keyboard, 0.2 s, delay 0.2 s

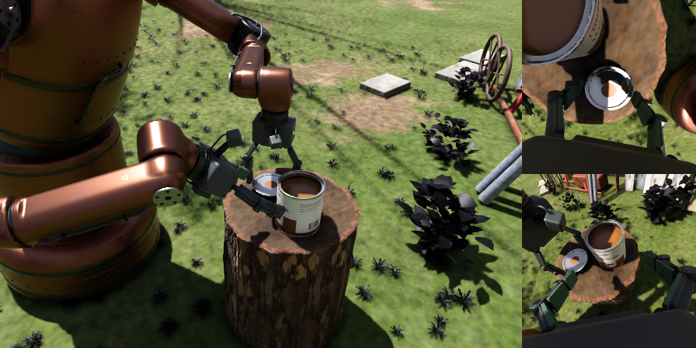R 17 523 680, 66 64 39, 50 0 -86, 138. L 41 612 846, 0 100 1, -97 -1 26, 103. Camera 1050, 1 57 82, 100 -2 0

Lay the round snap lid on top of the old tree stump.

R> r1 s1 L> f4 s1 x15
